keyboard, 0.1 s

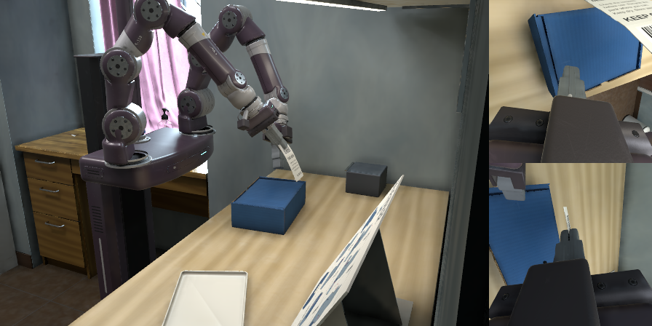R 102 327 1223, 62 79 3, 76 -59 -26, 0. L 98 412 1307, -1 86 -51, -63 -40 -67, 0. Base. Camera 535, 0 30 96, 100 2 0

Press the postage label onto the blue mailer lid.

R> a11 f1 s9 i1 l1 x1 L> d7 s11 i1 e1
